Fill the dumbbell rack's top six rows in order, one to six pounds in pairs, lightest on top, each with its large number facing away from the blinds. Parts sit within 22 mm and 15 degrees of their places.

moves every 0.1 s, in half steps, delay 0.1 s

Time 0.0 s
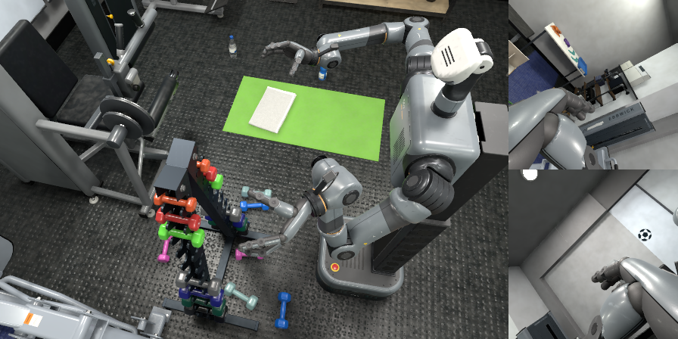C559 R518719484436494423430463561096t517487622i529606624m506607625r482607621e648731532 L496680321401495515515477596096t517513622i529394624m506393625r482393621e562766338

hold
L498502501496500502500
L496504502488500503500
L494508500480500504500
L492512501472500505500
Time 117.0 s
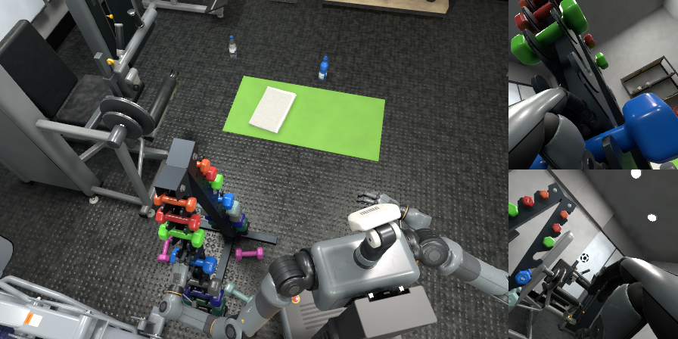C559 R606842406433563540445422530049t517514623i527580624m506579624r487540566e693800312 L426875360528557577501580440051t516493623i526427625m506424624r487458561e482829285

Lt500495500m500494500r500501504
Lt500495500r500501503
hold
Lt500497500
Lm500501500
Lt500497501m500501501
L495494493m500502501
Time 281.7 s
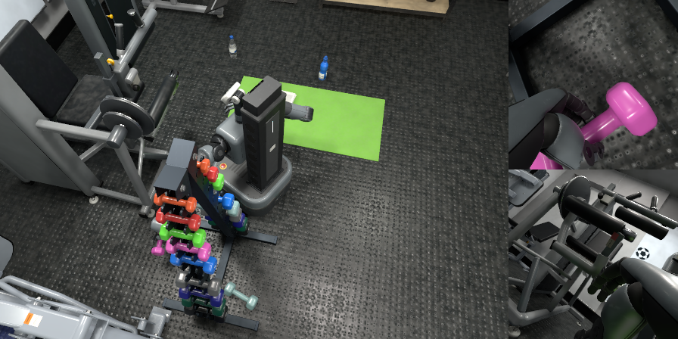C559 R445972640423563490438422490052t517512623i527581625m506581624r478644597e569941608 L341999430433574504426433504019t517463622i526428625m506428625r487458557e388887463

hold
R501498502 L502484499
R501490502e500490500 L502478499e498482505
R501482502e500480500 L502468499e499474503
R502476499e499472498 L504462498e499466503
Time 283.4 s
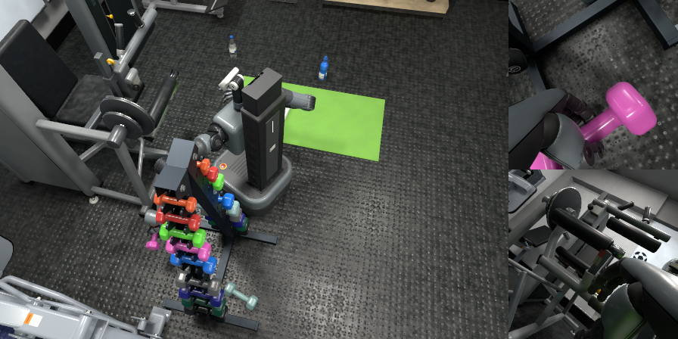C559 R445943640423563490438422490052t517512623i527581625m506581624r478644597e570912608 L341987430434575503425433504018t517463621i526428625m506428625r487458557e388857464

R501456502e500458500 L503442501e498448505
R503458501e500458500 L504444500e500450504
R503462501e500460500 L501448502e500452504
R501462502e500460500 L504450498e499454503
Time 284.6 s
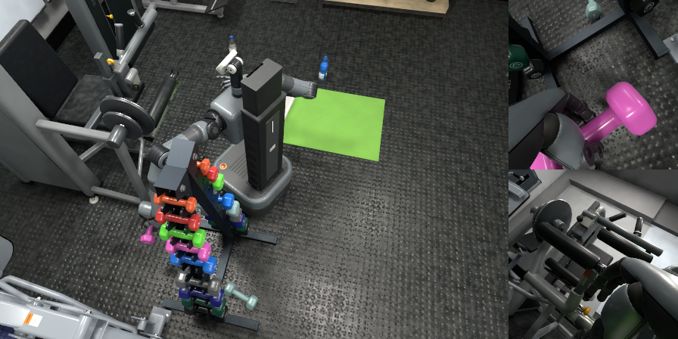C559 R445917640423563490438422490052t517512623i527581625m506581624r478644597e570888608 L340961430433575504426433504018t517463621i526428625m506428625r487458557e388833464

R501462502e500462500 L504450500e500454504
R503462501e500462500 L503450501e498454505
R503462503e500462500 L504448500e498454505
R503464503e500462500 L504450500e499454503
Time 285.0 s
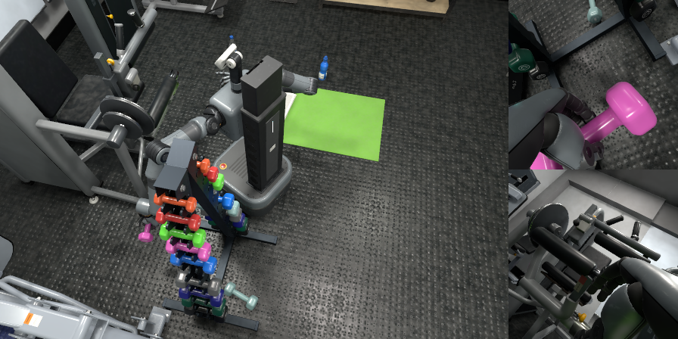C559 R445908640423563490438422490052t517512623i527581625m506581624r478644597e570877608 L340952430434575504425433504018t517463621i526428625m506428625r487458557e388822464

R501464502e500462500 L503448503e499454503
R501460502e500460500 L503448501e498452505
R503460501e499460498 L503448501e498452505
R503462503e499460498 L506450500e499454503
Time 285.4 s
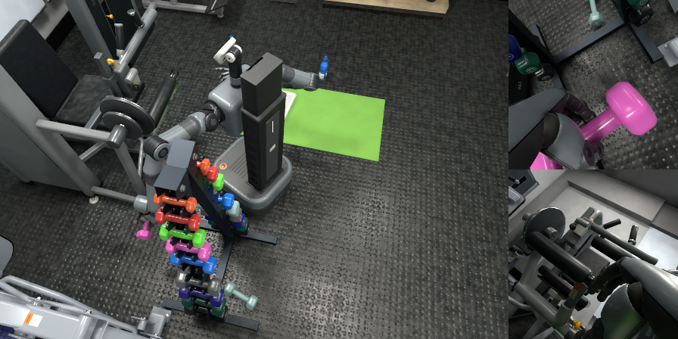C559 R445899640423563490438422490052t517512623i527581625m506581624r478644597e570869608 L340943430433575504426433504018t517463622i526428625m506428625r487458557e388814464

R503468503e497462499 L504454500e500458500
R501474502e497468499 L503460501e501464497
R501482502e497478499 L504470500e501482497
R503490503e500488500 L503478503
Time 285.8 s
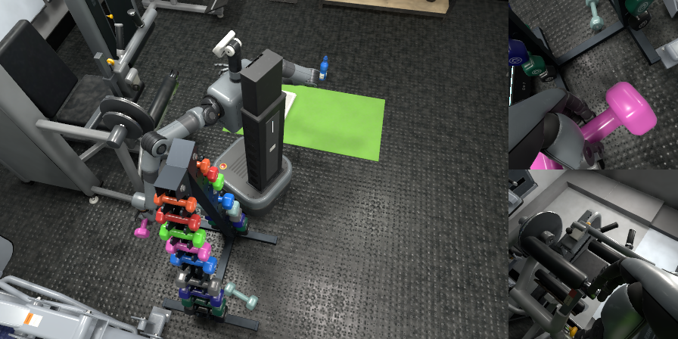C559 R445893640423563490438422490052t517512623i527581625m506581624r478644597e569863608 L341937430434575504425433504018t517463621i526428625m506428625r487458557e388808463

hold
hold
hold
hold
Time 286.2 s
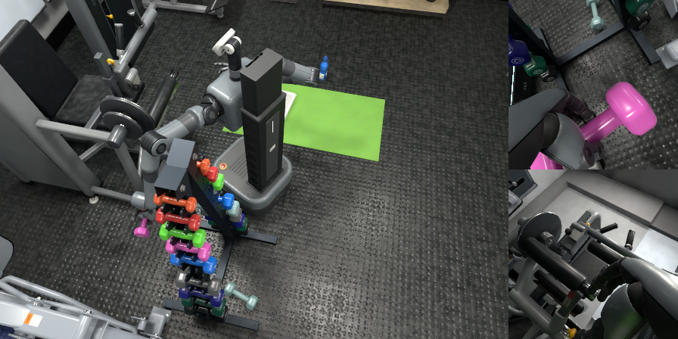C559 R445892640423563490438422490052t517512623i527581625m506581624r478644597e569861608 L340936430434575504425433504018t517463621i526428625m506428625r487458557e388807463

R503498501 L503484501
R503494501e500494500 L503480501e498484505
R503486503e500486500 L504472500e498478505
R503478503e500478500 L504466500e499470503
R503472503e500470500 L503458501e499464503
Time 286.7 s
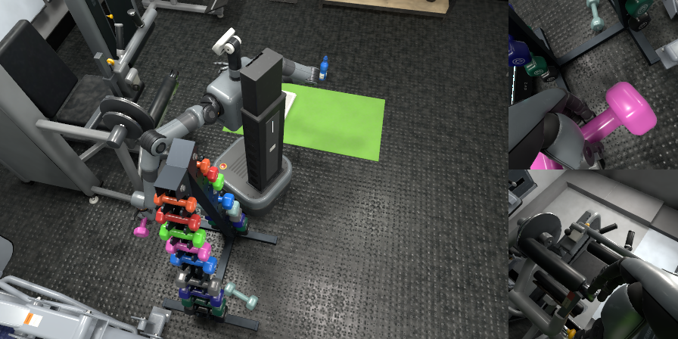C559 R445890640423563490438422490052t517512623i527581625m506581624r478644597e569860608 L341934430434575504425433504018t517463621i526428625m506428625r487458557e388806463

R501464502e500462500 L503450501e499456503
R501458502e500458500 L504444500e498448505
R503452503e503454501 L505438502e497444508
R503448503e503452501 L505434502e496440510
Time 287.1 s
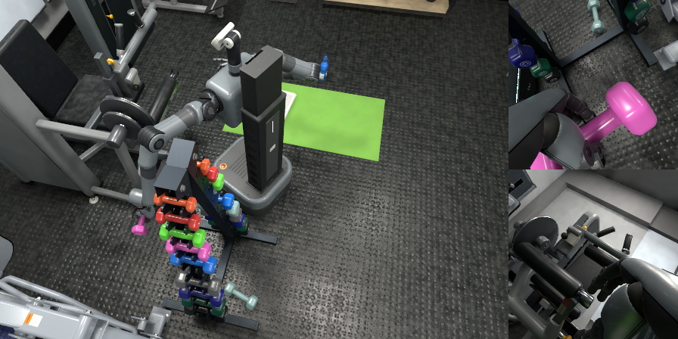C559 R445881640423563490438422490052t517512623i527581625m506581624r478644597e570850608 L340925430434575504425433504018t517463621i526428625m506428625r487458557e388795463

R503452503e503454501 L503438501e497444508
R503458501e500458500 L504444500e498450505
R503460501e500460500 L505448502e500452504
R503458501e500460500 L503446501e498450505
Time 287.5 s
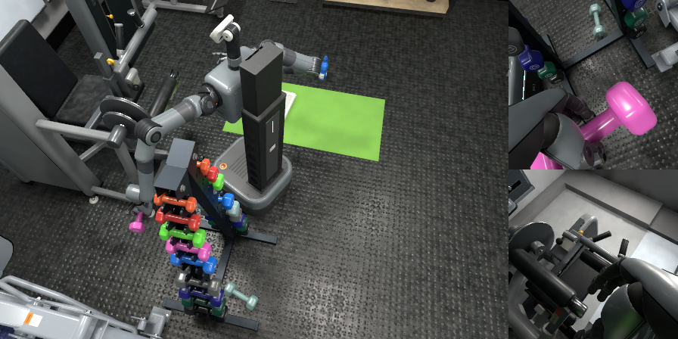C559 R445871640423563490438422490052t517512623i527581625m506581624r478644597e570840608 L340915430434575504425433504018t517463621i526428625m506428625r487458557e388785464

R503460503e500460500 L505448502e500454504
R503462503e500462500 L504450500e499454503
R503464503e498462501 L503450503e499456503
R502460504e500460500 L504446500e498450505
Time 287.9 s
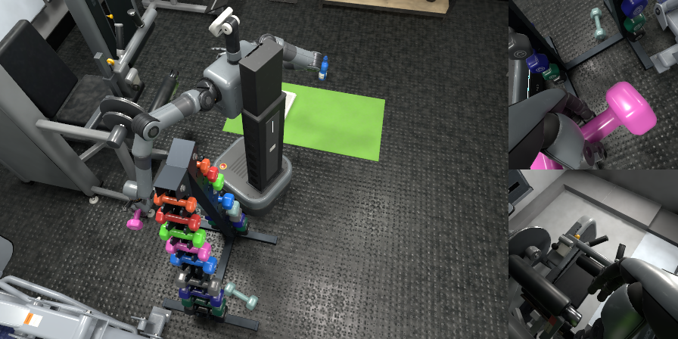C559 R445863640423563490438422490052t517512623i527581625m506581624r478644597e570834608 L340907430433575504426433504018t517463621i526428625m506428625r487458557e388779464

R502460504e500460500 L505446502e498452505
R503460503e499460498 L505448502e499452503
R503460501e499458498 L505446502e500452504
R503456501e500456500 L503442501e498448505
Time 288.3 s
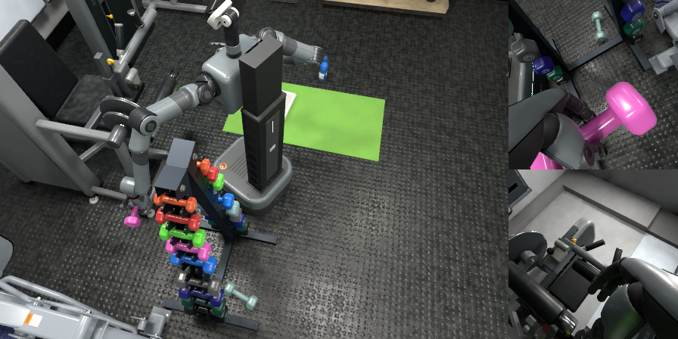C559 R445854640423563490438422490052t517512623i527581625m506581624r478644597e570823608 L340898430434575504425433504018t517463621i526428625m506428625r487458557e388768464

R503456503e500456500 L504444500e498448505
R504458505e500456500 L505446502e498450505
R503456503e500456500 L507444501e500448504
R503460501e500458500 L503444501e499450503
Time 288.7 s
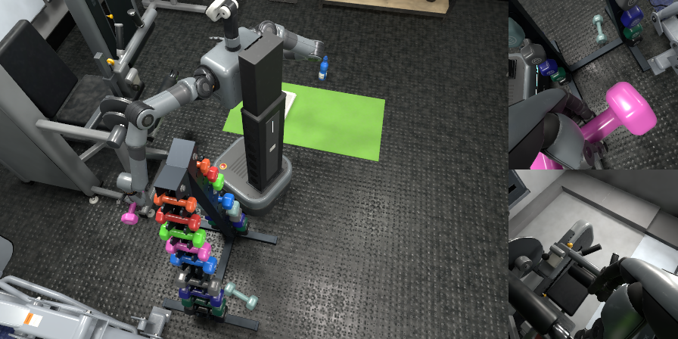C559 R445845640423563490438422490052t517512623i527581625m506581624r478644597e570815608 L340889430434575504425433504018t517463621i526428625m506428625r487458557e388761464

R503458503e500458500 L502444504e500450504
R503458503e500458500 L505446502e498450505
R503456503e500456500 L507446501e498450505
R503460503e500458500 L507446501e499450503
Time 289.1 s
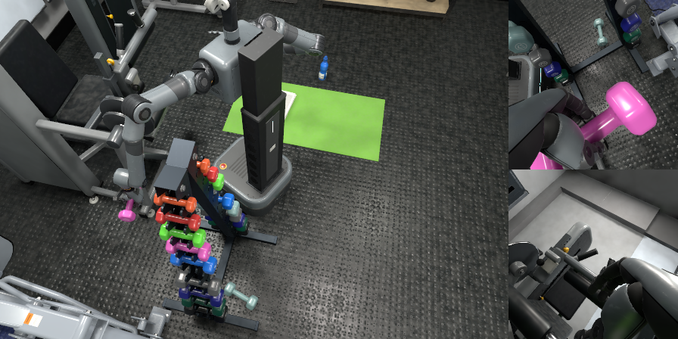C559 R445835640423563490438422490052t517512623i527581625m506581624r478644597e570804608 L340879430433575504426433504018t517463621i526428625m506428625r487458557e388749464

R503458503e500458500 L505444502e500450504
R503460503e500460500 L502446504e498452505
R504460505e500458500 L504446500e498452505
R503460503e500458500 L507448501e499452503
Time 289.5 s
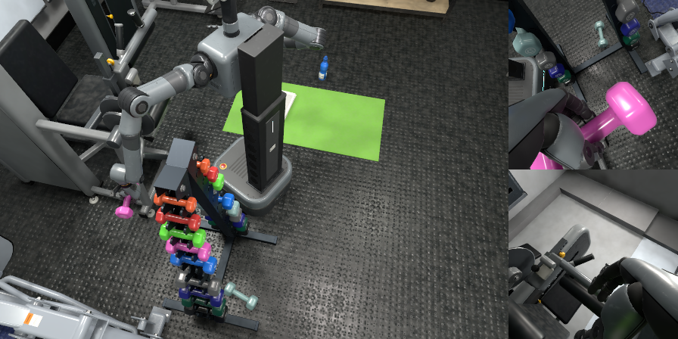C559 R445826640423563490438422490052t517512623i527581625m506581624r478644597e570795608 L340870430433575504426433504018t517463621i526428625m506428625r487458557e388740464

R503458503e500458500 L505446502e500450504
R503460503e500458500 L503446503e500450504
R504462505e499460498 L505448502e499452503
R503468503e498462496 L505454502e500458500
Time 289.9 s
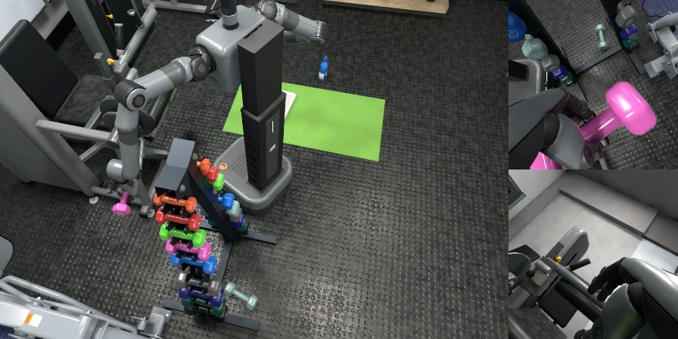C559 R445817640423563490438422490052t517512623i527581625m506581624r478644597e570786608 L340861430433575504426433504018t517463621i526428625m506428625r487458557e388731463

R503474503e497468499 L507462501e500466500
R505484502e499480498 L507470501e500484500
R506492504e500490500
R504496505
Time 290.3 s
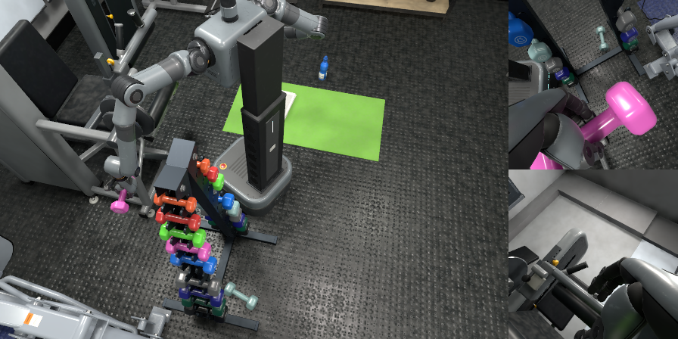C559 R445812640423563490438422490052t517512623i527581625m506581624r478644597e569781608 L341856430434575504425433504018t517463621i526428625m506428625r487458557e388727463

hold
hold
hold
L516490522502500495500
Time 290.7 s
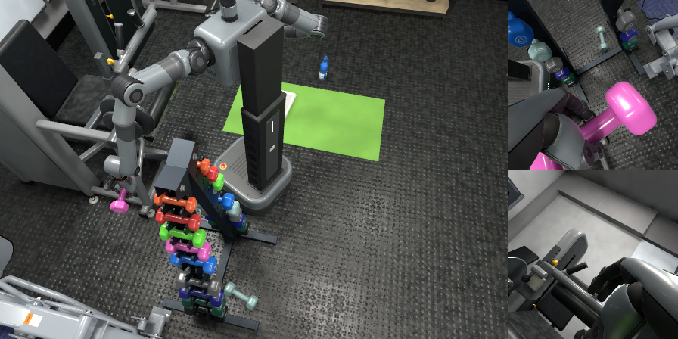C559 R445812640423563490438422490052t517512623i527581625m506581624r478644597e569781608 L340856430434575504425433504018t517463621i526428625m506428625r487458557e388727463

L527496543504496490500
L539504568506494484500
L546508580508492482500
L551512591509490479500
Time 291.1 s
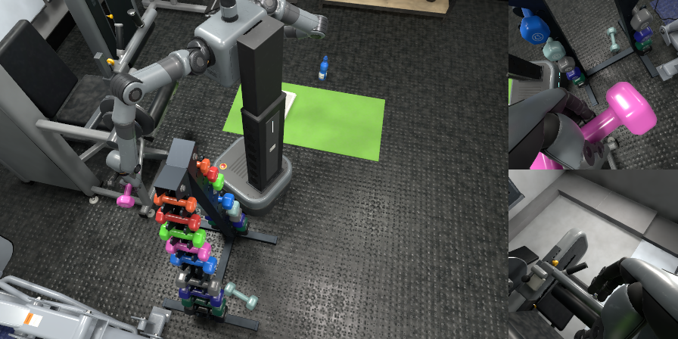C559 R445812640423563490438422490052t517512623i527581625m506581624r478644597e569781608 L347859442441581505419441498018t517463621i526428625m506428625r487458557e388726464

L553512591508490477500
L554512592510490476500
L556512592510490478500
L556510594510492478500
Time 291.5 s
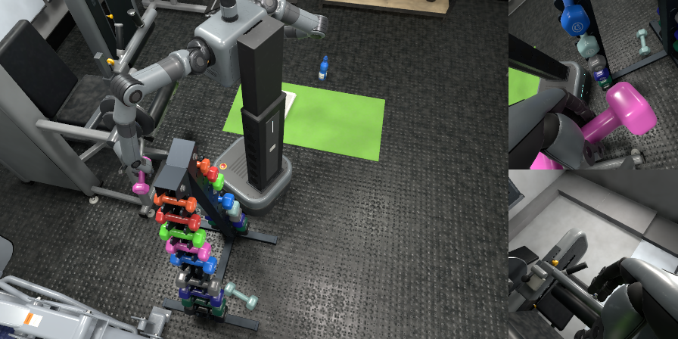C559 R445812640423563490438422490052t517512623i527581625m506581624r478644597e569781608 L358865461453588506412454488018t518463622i526428625m506428625r487458557e387728463

L559508595510492478500
L560504592507494480500
L564502590506494478500
L567498587505496481500
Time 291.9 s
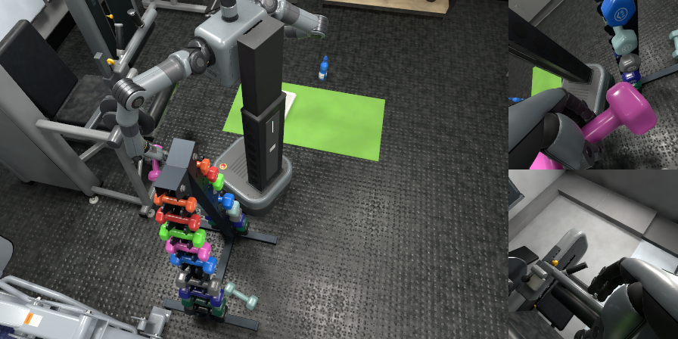C559 R445812640423563490438422490052t517512623i527581625m506581624r478644597e569781608 L371869480466594509407468482019t518463622i526428625m506428625r487458557e388733461

L570496586503496481500
L572492585501498482500
L574490584502498484500
L576488583502498484500
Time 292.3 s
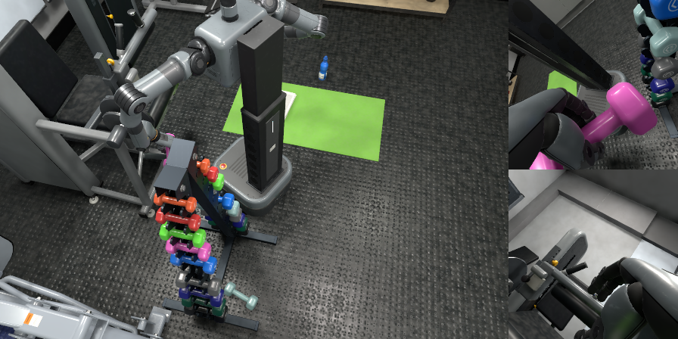C559 R445812640423563490438422490052t517512623i527581625m506581624r478644597e569781608 L386870498477597510404479480019t518464622i526428625m506429625r487458557e387739461

L575488581499498483500
L571486583500498485500
L574486584502498484500
L570486586502496484500
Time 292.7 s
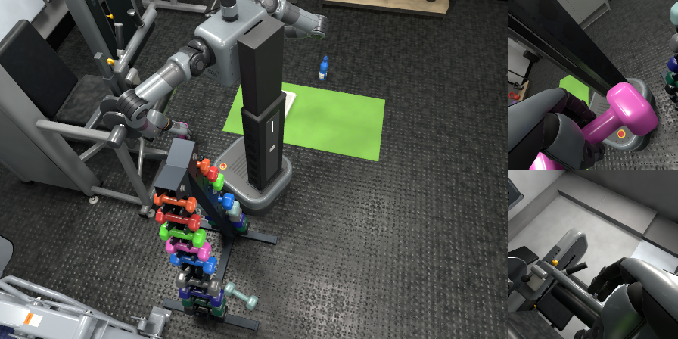C559 R445812640423563490438422490052t517512623i527581625m506581624r478644597e569781608 L400870513486599509403488479019t518464622i526429625m506429625r487458557e386745461

L567484587505494485500e487544516
L562482591505492487500e487544516
L556482594508488488500
L549480597509484490500
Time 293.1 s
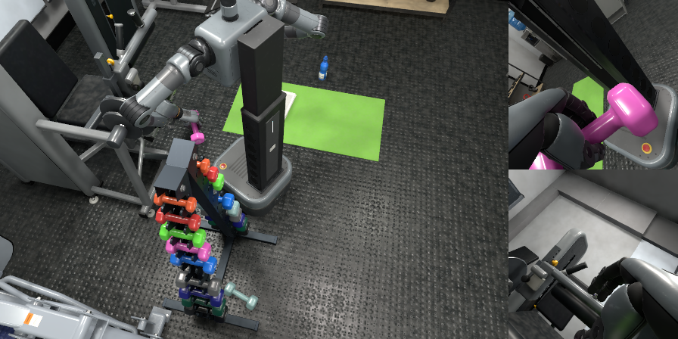C559 R445812640423563490438422490052t517512623i527581625m506581624r478644597e569781608 L415869535495599513404498473019t518465622i526430625m506430625r487458557e384760465

L545478598511482489500
L542478600511480491500
L539478599512480493500
L535476600514480492500
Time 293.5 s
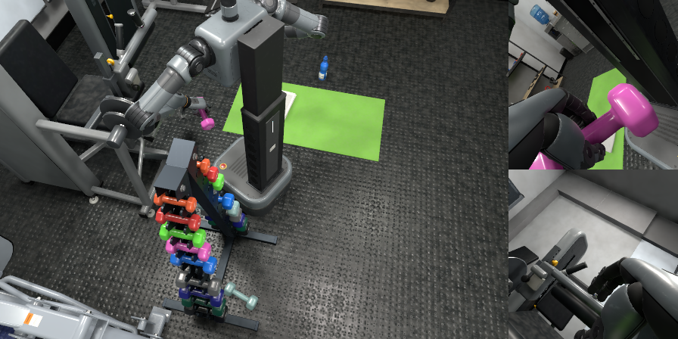C559 R445812640423563490438422490052t517512623i527581625m506581624r478644597e569781608 L424867556498598520408506460019t518466623i526430625m506431624r487458557e383773471

L535474600514478492500
L532474597514476492500
L529470601516474491500
L518466594516472491500
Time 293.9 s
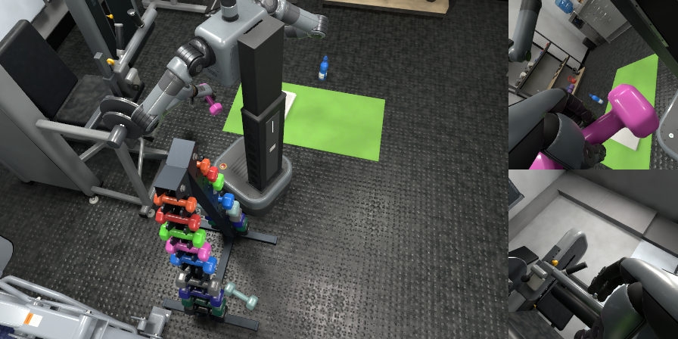C559 R445812640423563490438422490052t517512623i527581625m506581624r478644597e569781608 L430864578500596529417516446019t518467623i526431625m506432624r487458557e384785479

L506460586515468489500
L492456570517468489500
L483450557518468490500
L473450544517466489500
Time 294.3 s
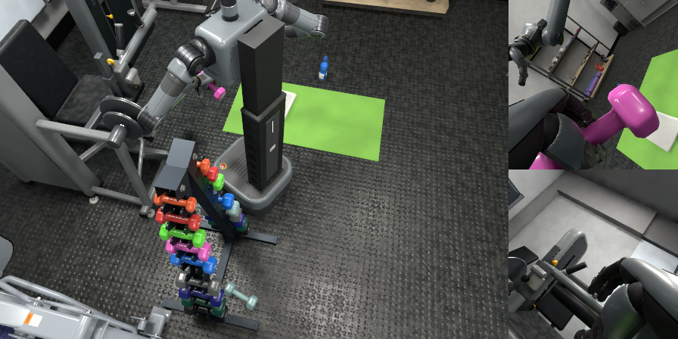C559 R445812641423563490438422490052t517512623i527581625m506581624r478644597e569781608 L430858594499592538431527433019t518467623i525432625m506432624r487458557e386790483

L467446540517466489500
L464448532515468489500
L462446529515468489500
L458450520515468489500
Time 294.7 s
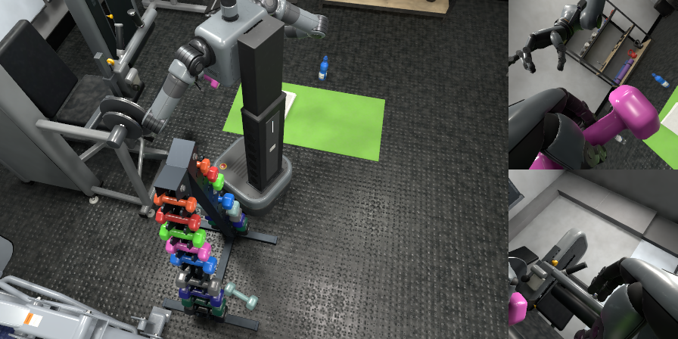C559 R445812641423563490438422490052t517512623i527581625m506581624r478644597e569781608 L423849603496588547452540422019t518469623i525433624m506434623r487458557e390793481

L453450513515466489500
L451450501513466490500
L448448494513466490500t502472489m500509497r500499499
L442450481513468490500
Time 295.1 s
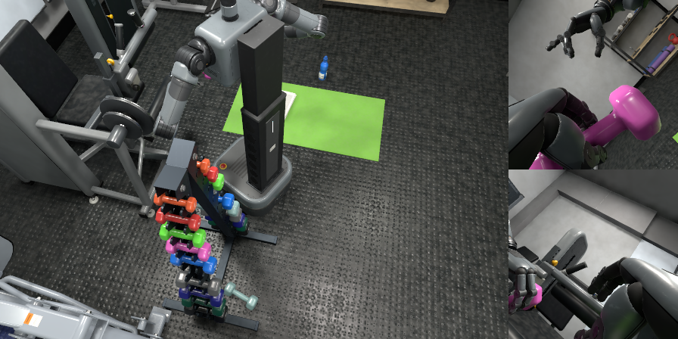C559 R445812641423563490438422490052t517512623i527581625m506581624r478644597e569781608 L411839606489583555479552417019t518470623i525434624m506435623r486458557e405797473

L439452473513468490500
L434452467512466488500
L433450463512466488500
L434450460512466488500
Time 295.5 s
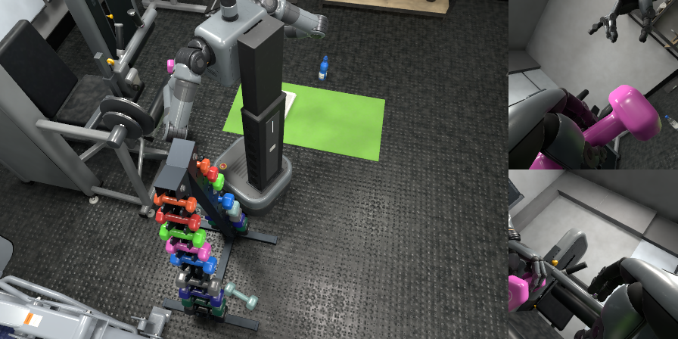C559 R445812641423563490438422490052t517512623i527581625m506581624r478644597e569781608 L398831601483579559501560420019t517470624i525434624m506435623r486457556e412796468

L433450459512466488500e558494482
L438454461511470489500t504471488i499510497e559500491
L444456465510474492500e568512502
L457466470507478495500e566516512
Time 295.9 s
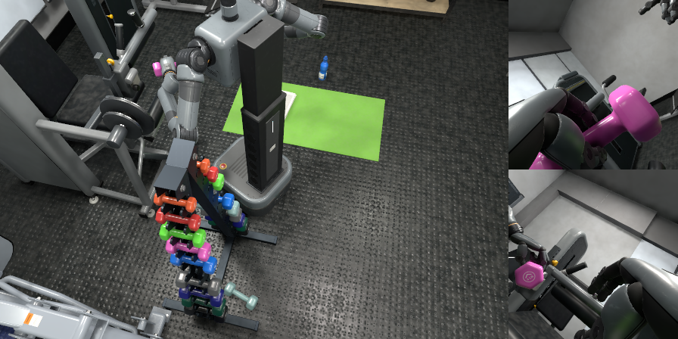C559 R445812640423563490438422490052t517512623i527581625m506581624r478644597e569781608 L382822592476576560526565429019t517471624i525435624m506435623r486457556e427795463

L472472479505484496500e550514512
L488482488503492497500e532508508
Le516506506
hold
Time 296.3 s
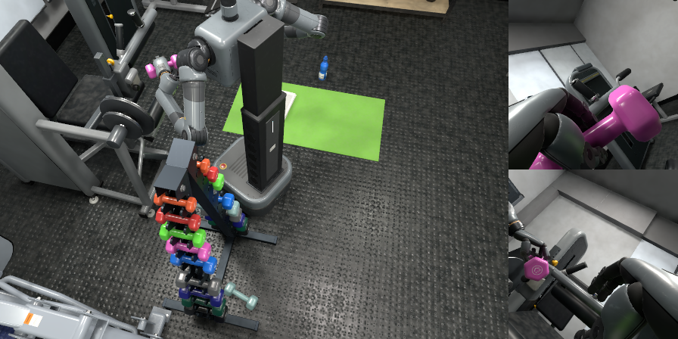C559 R445812640423563490438422490052t517512623i527581625m506581624r478644597e569781608 L377820590473575560533566433019t517471624i525435624m506436623r486457556e433797464

hold
hold
hold
L505490496
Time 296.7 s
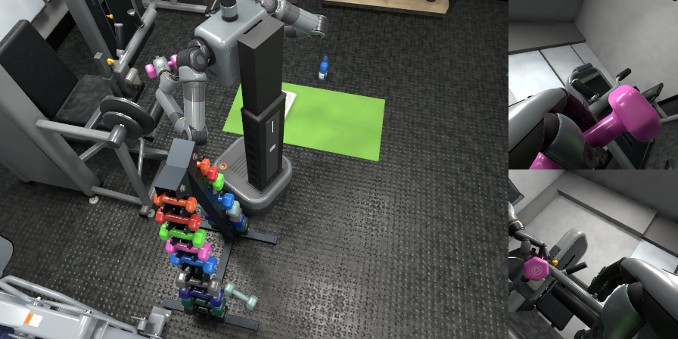C559 R445812640423563490438422490052t517512623i527581625m506581624r478644597e570781608 L377820590473575560533566433019t517471624i525435624m506436623r486457556e433797464

L507488497
hold
L505490496
hold
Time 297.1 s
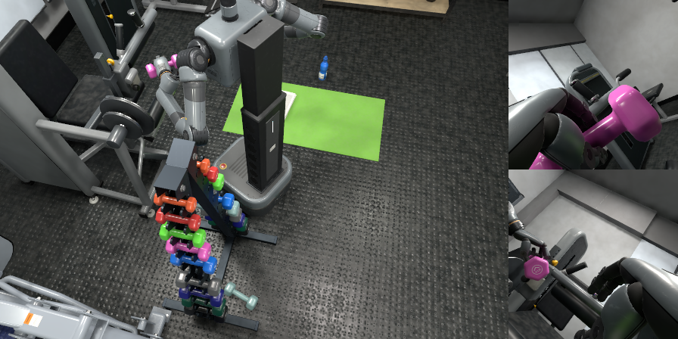C559 R445812640423563490438422490052t517512623i527581625m506581624r478644597e570781608 L378819590473575560533566433019t517471624i525435624m506436623r486457556e434797464

hold
B501500496
B504500485
B509500469
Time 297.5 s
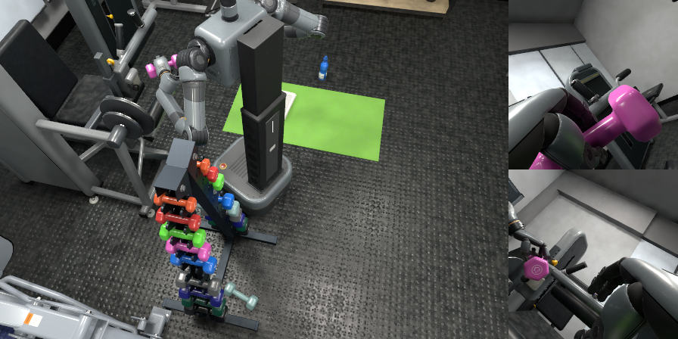C559 R445812641423563490438422490052t517512623i527581625m506581624r478644597e570781608 L378819591473575561533566433019t517471624i525436624m506436623r486457556e433797465

R503500501 B514499453
L502492504498500501500 B517499442
R503502503 B519499434
B521499430
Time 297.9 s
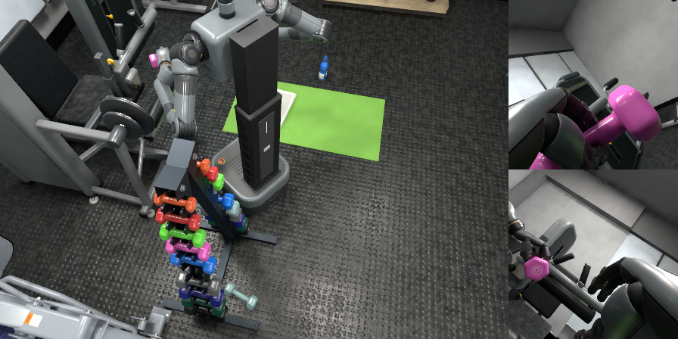C559 R454812649422563501437422499052t517512623i527581625m506581624r478644597e572781601 L381820610482575563523566428019t517472624i525436624m506436623r486457556e420798475

B521498428
B520499430
B519499438
B516499448
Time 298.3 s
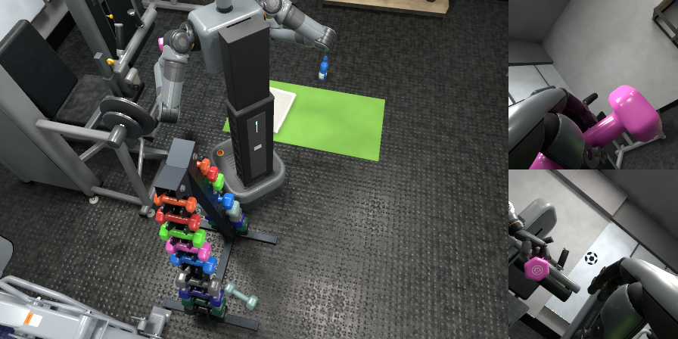C559 R472812660425563519439422514052t517512623i527581625m506581624r478644597e575781584 L391820639497575566505566425019t517471624i525436624m506436623r486457556e397798501

B512499460
B507500476
R502496495 L502490488 B503500491
R500496494 L500490489 B500500495
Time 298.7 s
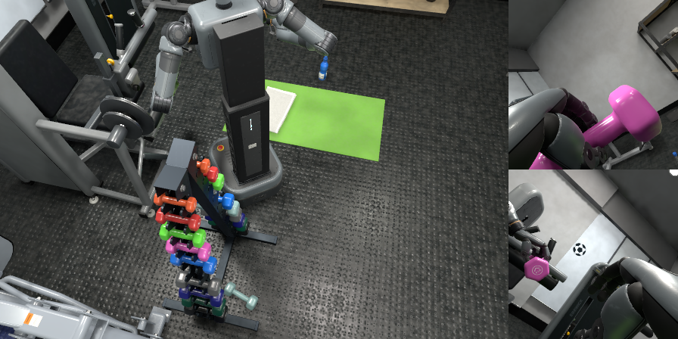C559 R479812664427563525440422519052t517512623i527581625m506581624r478644597e575781578 L396820649502575566499566425019t517471624i525436624m506436623r486457556e391798511

B500500490
R501500497 B500500479
B500500469
R504500500 B500500460
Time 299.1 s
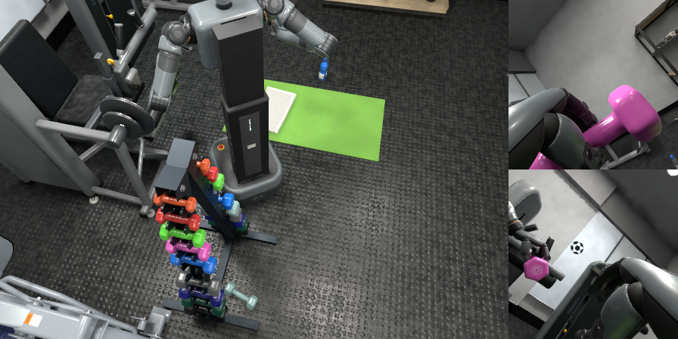C559 R483812663428563529441422522052t517512623i527581625m506581624r478644597e576781573 L400820652506575566495566425019t517471624i525436624m506436623r486457556e388798515

B500500453
L502490495 B500500447
L502490495 B500500442
B500500437
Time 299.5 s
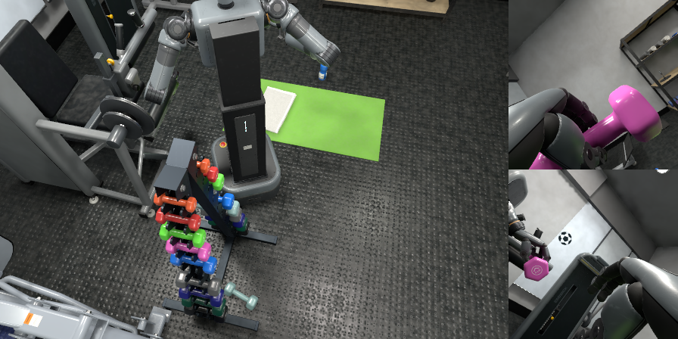C559 R499812659433563540445422531052t517512623i527581625m506581624r478644597e576781557 L415820662516575564484566427019t517471624i525436624m506436623r486457556e382798529

B500500430
R503498497 B500500425
B500500421
B500500420
